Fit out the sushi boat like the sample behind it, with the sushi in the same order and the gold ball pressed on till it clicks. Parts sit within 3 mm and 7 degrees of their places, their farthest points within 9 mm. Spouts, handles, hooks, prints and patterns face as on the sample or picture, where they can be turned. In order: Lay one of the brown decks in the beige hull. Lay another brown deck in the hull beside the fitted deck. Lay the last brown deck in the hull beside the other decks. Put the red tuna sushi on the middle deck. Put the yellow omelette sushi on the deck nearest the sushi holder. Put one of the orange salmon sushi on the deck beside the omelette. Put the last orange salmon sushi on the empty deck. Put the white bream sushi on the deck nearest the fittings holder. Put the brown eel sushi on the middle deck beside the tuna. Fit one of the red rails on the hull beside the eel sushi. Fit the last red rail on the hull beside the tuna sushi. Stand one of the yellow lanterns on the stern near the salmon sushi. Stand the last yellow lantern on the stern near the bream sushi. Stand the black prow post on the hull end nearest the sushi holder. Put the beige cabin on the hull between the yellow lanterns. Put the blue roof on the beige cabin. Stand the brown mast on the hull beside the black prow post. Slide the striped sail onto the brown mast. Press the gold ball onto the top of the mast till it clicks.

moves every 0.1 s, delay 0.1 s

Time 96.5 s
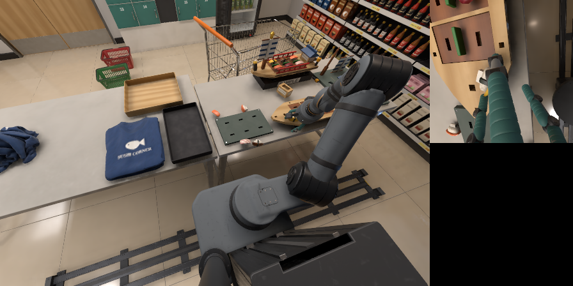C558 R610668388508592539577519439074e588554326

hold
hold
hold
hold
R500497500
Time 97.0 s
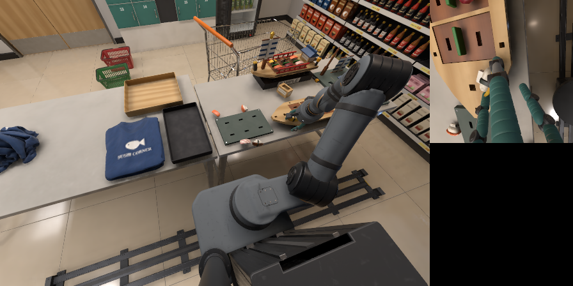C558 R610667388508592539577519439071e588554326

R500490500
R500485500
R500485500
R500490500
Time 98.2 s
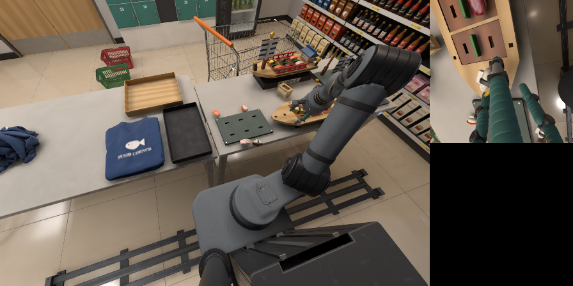C558 R610654393501593537565528429071e586550326

R497491517500513513500
R497491516500512512500
R497491516500512512500
R497492516500513513500
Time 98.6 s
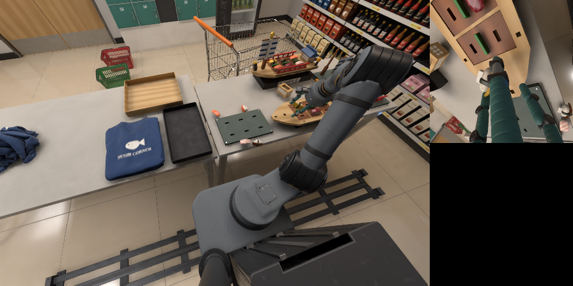C558 R609650401489592537541539417071e589553331

R496492516500513513500
R497492516500513513500
R497491516500513513500
R497492516500513513500
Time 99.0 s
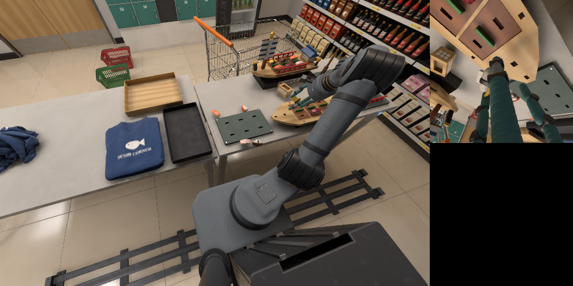C558 R607646409478589540515544411071e592556335

R497493515500513513500
R497493514500513513500
R498494514500513512500
R498495513500513512500
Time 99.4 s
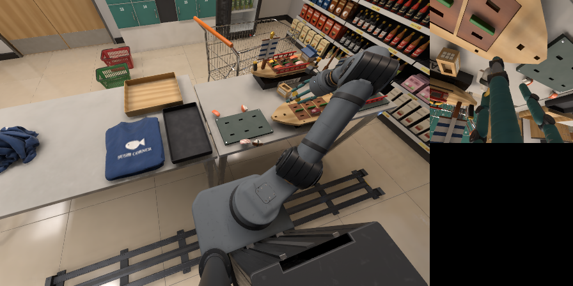C558 R606644414470585544491543410071e595560338

R498496512500513513500
R498496511500513513500
R499497511500513513500
R499498510500513513500
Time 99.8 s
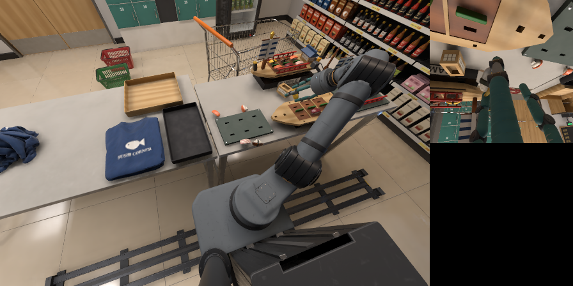C558 R605642419463578550465538414071e598564340

R499499509500513513500
R499500508500513512500
R499500508500512512500
R499501507500512513500
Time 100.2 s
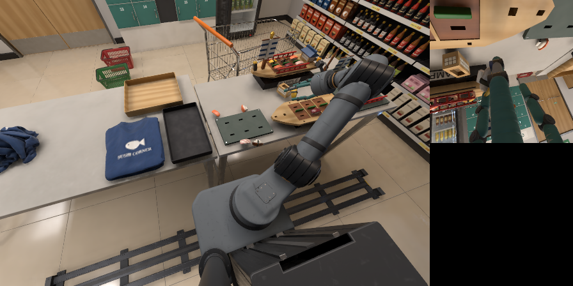C558 R605642423459571557443529423071e600566341

R500502506500513513500
R500503506500513513500e506503496
R500503505499513513500
R501504503499513513500
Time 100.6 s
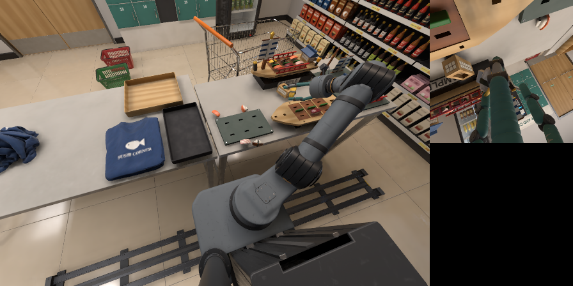C558 R605644426457562566422512438071e602568340

R501505503500513513500
R501506503500513512500
R502506502499513512500
R501506502499512513500
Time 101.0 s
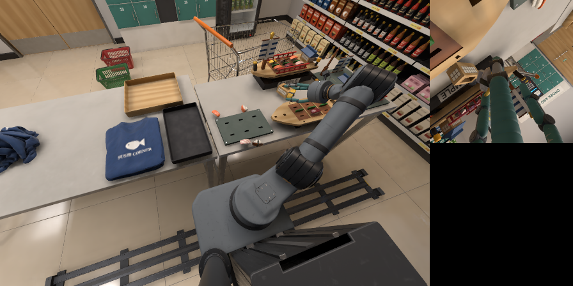C558 R606646427460554574411495455071e604569340

R501506503500512513500
R502507502500513513500
R502507501499513513500
R503507501499513513500
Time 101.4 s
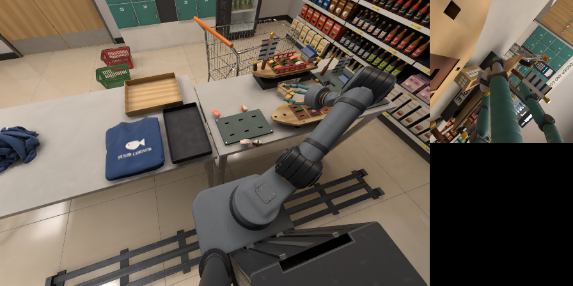C558 R607649428465547581407476473071e605571340

R504508500500512512500
R508509498500512512500
R513510495500512513500
R520512490500510511500
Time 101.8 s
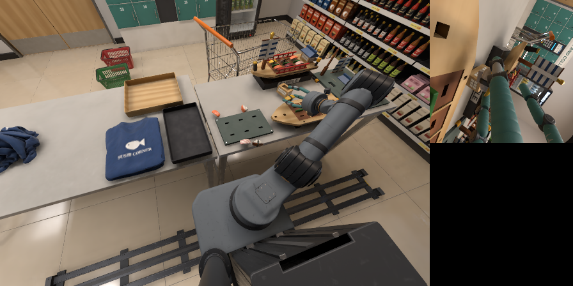C558 R610653427471542586409461489071e608574340

R526513486501507508500
R526511485501504505500
R521509487501501502500
R511505493
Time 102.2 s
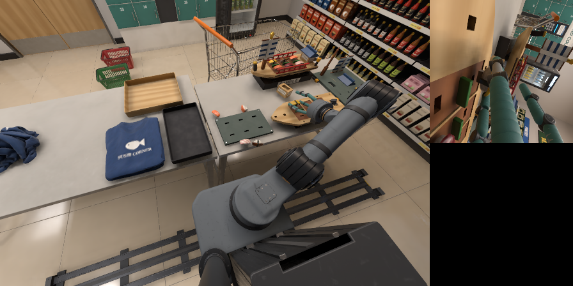C558 R621658421473538589412453494071e615580336

R504501498
hold
hold
hold
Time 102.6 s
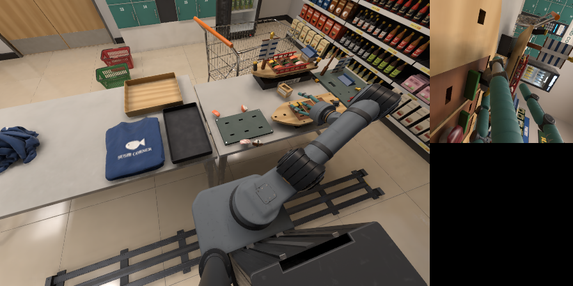C558 R622658421474538589412453494071e616581335

R500500502
R501500504
R501502504500501499500
R501503502
R500504501
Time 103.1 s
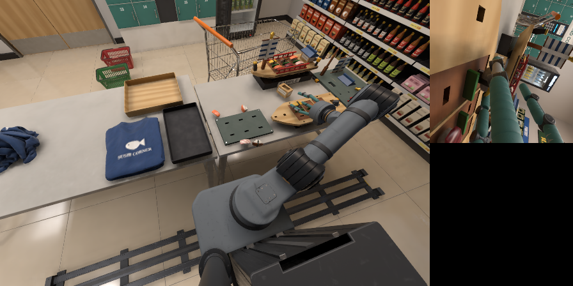C558 R622659422475538589411454495071e616581336

R500505500
R500505500
R500504500
R500504500
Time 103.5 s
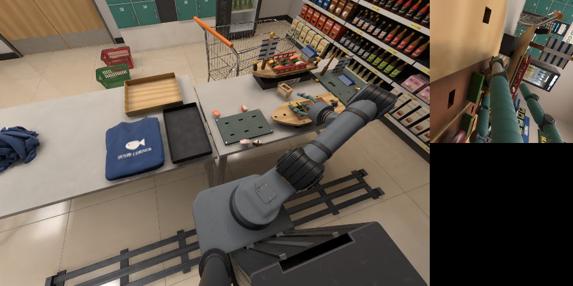C558 R622661422475538589411454495071e616583337

R500504500
R500504500500500500500
hold
hold
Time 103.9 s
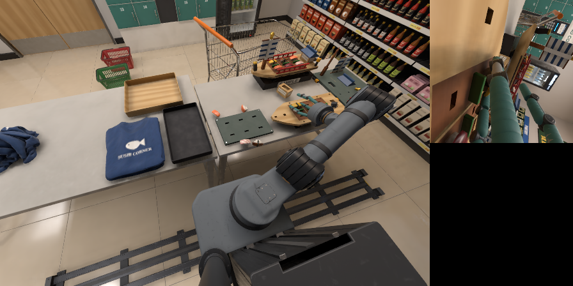C558 R622661423475538589412453495071e617584337

R500501501500500500500
hold
hold
R500501500
R500500500
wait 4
R500500500500500500511
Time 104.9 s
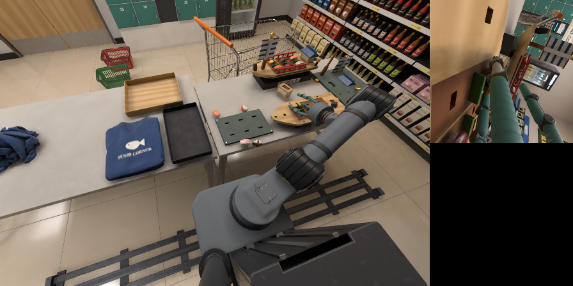C558 R622661422475538589412453495071e617584337

hold
hold
hold
hold
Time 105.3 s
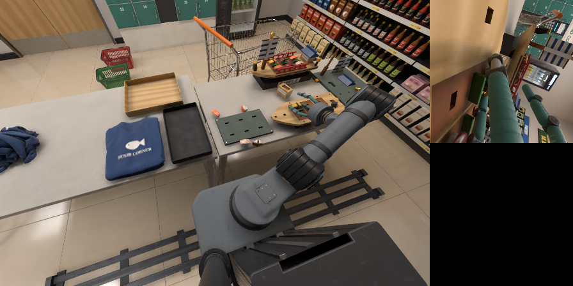C558 R622661422475538589412453495082e617584337

hold
R502499495
R504497485
R507493475
R507490470
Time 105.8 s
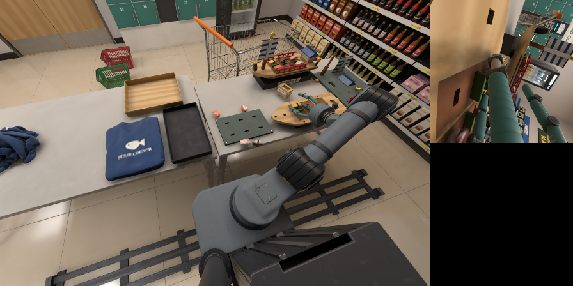C558 R623660418475538589412453495082e618581333

R502487472499496498478
R495484477498491494500
R489483486498487491500
R486485497498485489500
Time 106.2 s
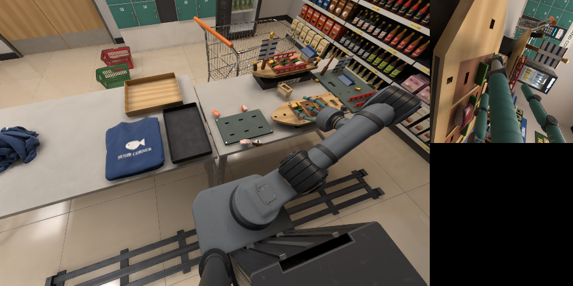C558 R622653406469542585409461486067e618573326

R484487505497485489500
R484488507497485489500
R485488507497485489500
R485487506497485489500
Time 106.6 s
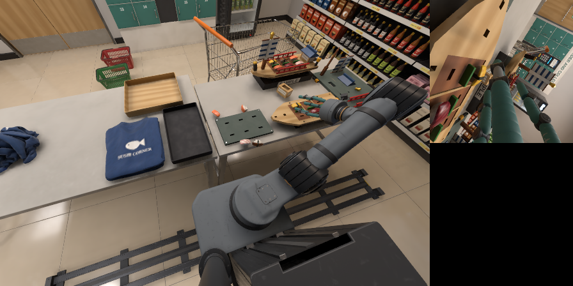C558 R616648408460550576409474469060e613568328

R484488506498485489500
R483489506498485489500
R482490507498485489500
R480491507497485489500
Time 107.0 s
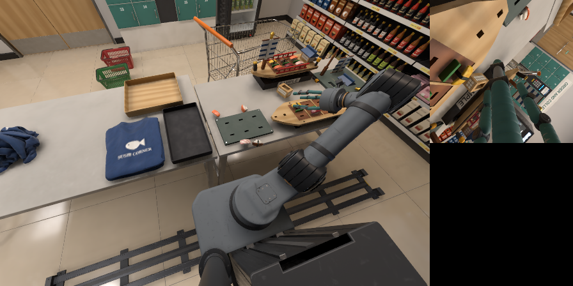C558 R608642411452562562416489447060e606565332

R478493506497486489500
R475496506498486490500
R470500507498485490500
R464504507497485489500
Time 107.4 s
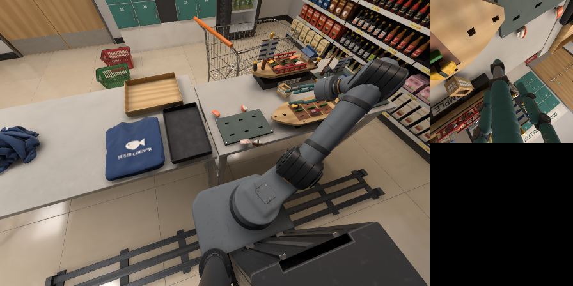C558 R597640414451572549429500429060e598562338

R456509508497485489500
R452513508497486489500
R450515507497486489500
R449515507498485489500
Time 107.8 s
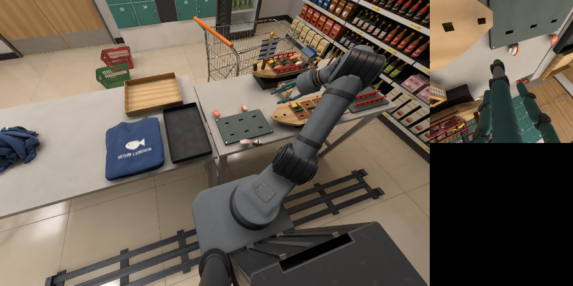C558 R579645417454581536445506417060e584559346

R449516507498485489500e466498517
R449516508497486489500e465500517
R449515507497486489500
R449515507498485489500
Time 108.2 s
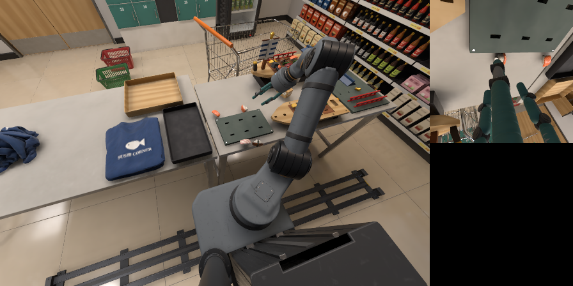C558 R554653420463590522469511406060e568559354

R449515506498485489500
R450514505497486489500
R452513502497486488500
R453513500498485488500
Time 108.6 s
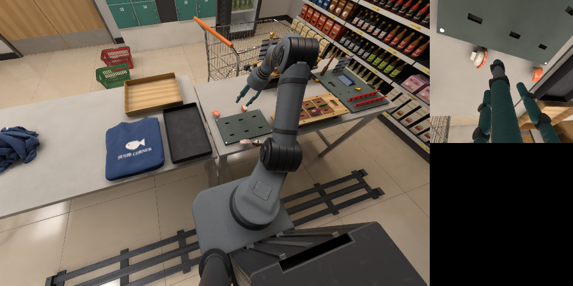C558 R534658422474596512490510401060e550561362

R455512497498486489500
R459510496498487490500
R462508495498487491500
R463508495498488491500
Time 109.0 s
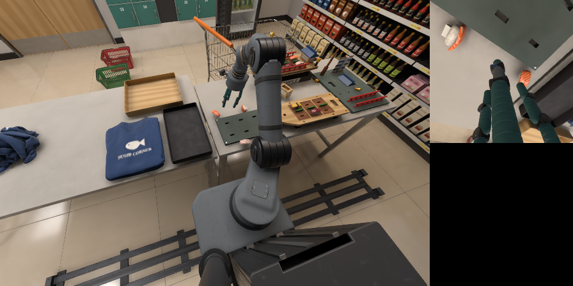C558 R513664420489599504516506401060e532564366

R468507494498490492500
R475506495499492494500
R485503497499494496500
R494501499
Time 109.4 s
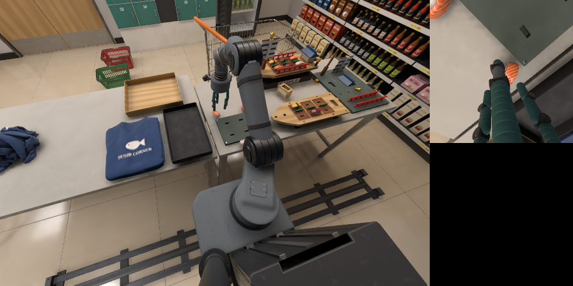C558 R503666418498600501528502404060e520566368

hold
R500500500
hold
R500503498500502500500
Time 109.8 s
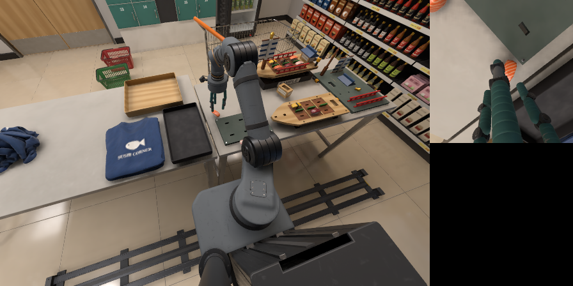C558 R502666418499600501529501404060e519567368

R500510496500504500500
R499515495500505500500
R499516496
R500516498500502500500
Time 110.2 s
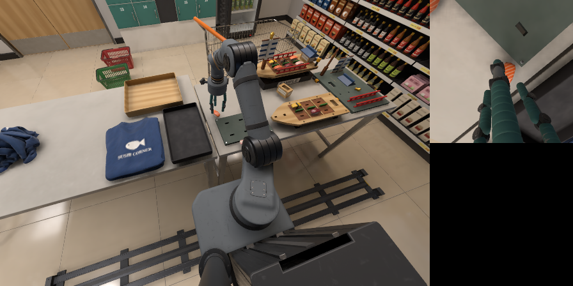C558 R502671417499600501524501403060e518568369

R500516499
R500512500
hold
hold
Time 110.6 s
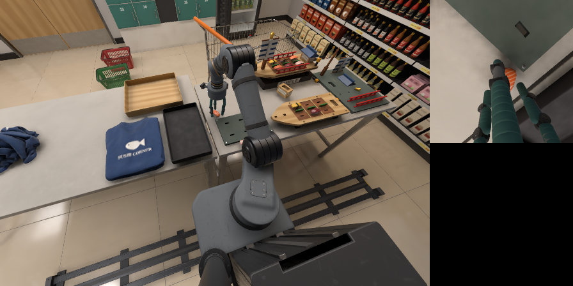C558 R502677416499600500522501403060e518570370

hold
R500500500500500500474
hold
hold
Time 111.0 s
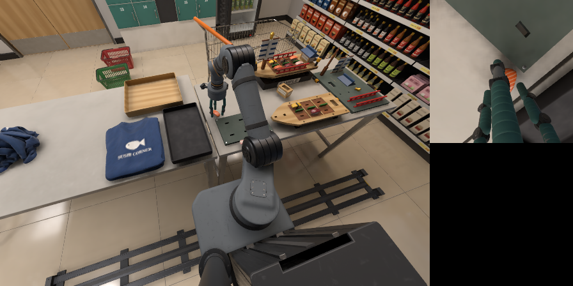C558 R502677416499600501522501403056e518570370

hold
hold
hold
hold
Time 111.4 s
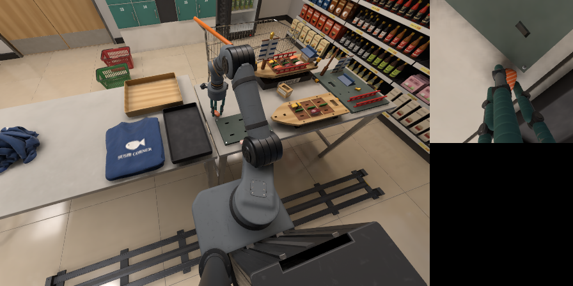C558 R502677416499600501522501403039e518570370

hold
R500496500
R500490500
R500486500
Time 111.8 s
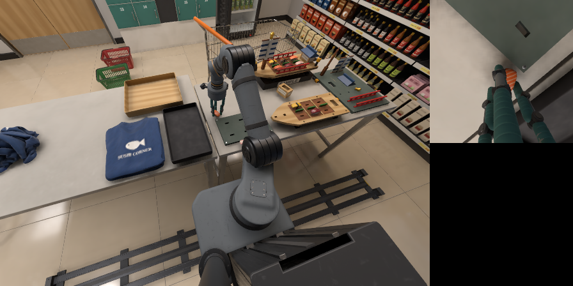C558 R502676416499600501522501403039e518569369

R500485500e504496495
R500489500
R501495500
hold
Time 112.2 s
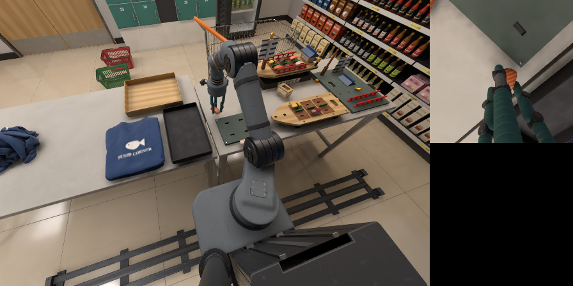C558 R501670416499600501522501403039e519567368

hold
hold
R502488500500499500500
R506476500500498500500
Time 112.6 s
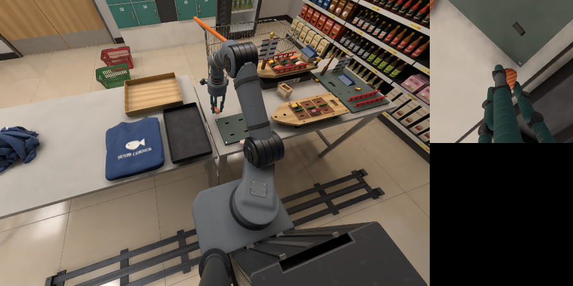C558 R502668416499600501523501403039e520566367

R522476498500495500500
R539483496499491500500
R549491495499488500500
R551496495499487500500
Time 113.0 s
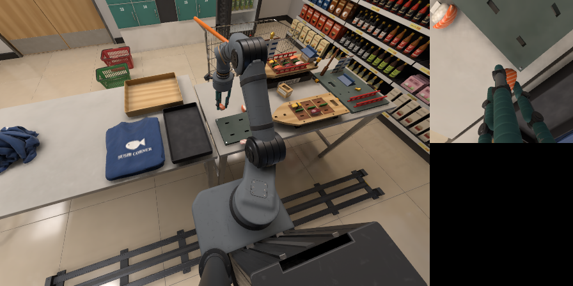C558 R516660415499600501535501406039e530561363

R551498495500487500500
R551498495500487499500
R551497494500487499500
R551498495499488500500
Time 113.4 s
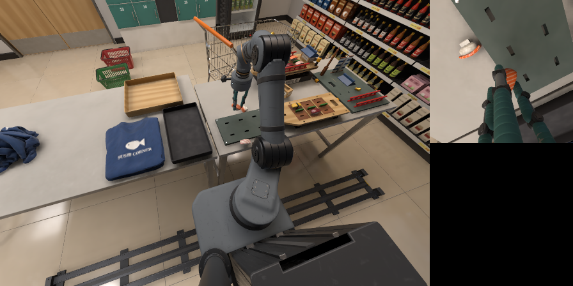C558 R539659413499600501553501415039e544558360

R551498495499488500500
R551498495500487499500
R551497495500487499500
R551497495500487500500
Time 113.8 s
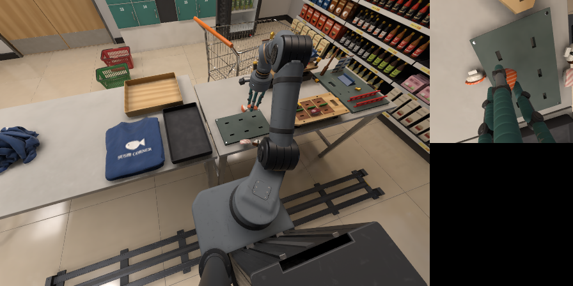C558 R559658411499600500567501425039e557558358

R551498495500487500500
R551498495500487499500
R551498495500487499500
R551498495500487500500
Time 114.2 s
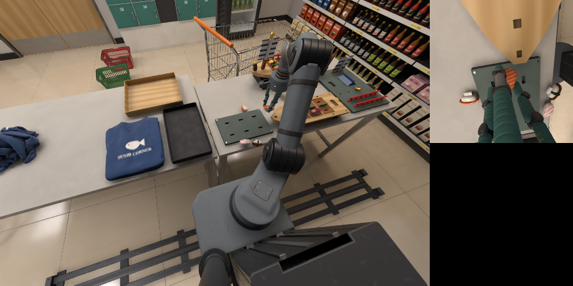C558 R584657408499600500582501442039e570561356

R551499495500487500500
R552500495500487499500
R551502495500487499500
R548505495501487499500
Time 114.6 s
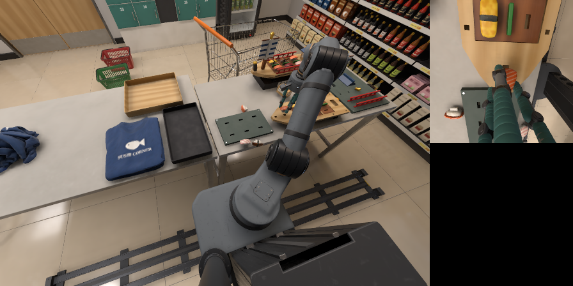C558 R604657406499600500590501457039e583567356

R543507495501489500500
R537508496501490500500
R530507497501492499500
R523506498500494499500
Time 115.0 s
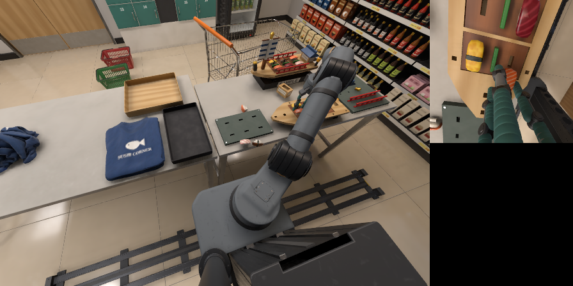C558 R623661404499600501597501474039e593575355

R512503499500496499500
hold
hold
hold
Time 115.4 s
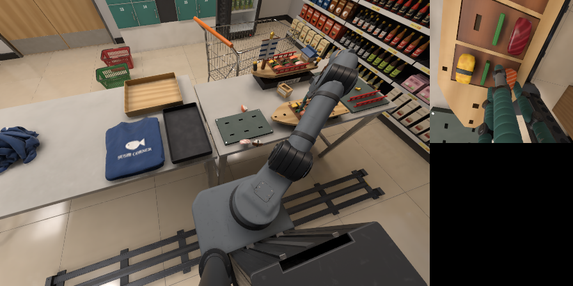C558 R627661404500600501597500478039e595577356

R500501501
R500502502501500501500
R500502503
R500503503501500501500
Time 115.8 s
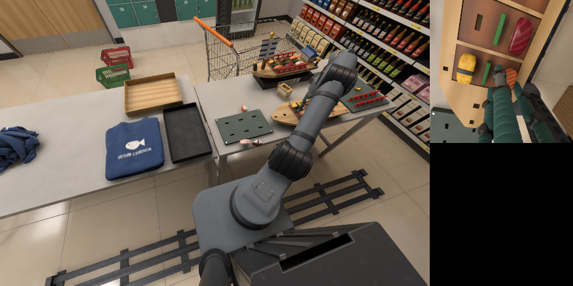C558 R627662405499600502597501478039e595578356

R499504503
R499504501
R500505500
R500506501
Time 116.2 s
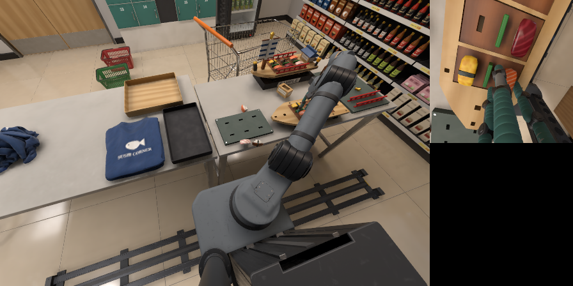C558 R626663405498600502597502478039e595579356

R500505501
R500504501
R500504500
R500505500
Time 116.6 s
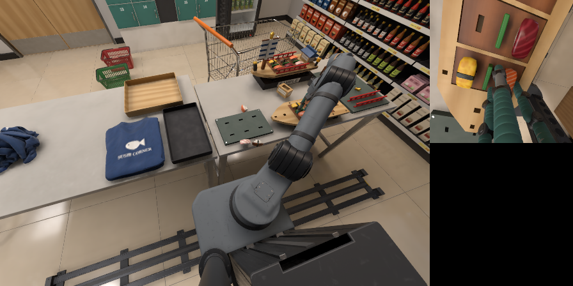C558 R627665406498600502597502478039e595580357

hold
R500501501
hold
hold
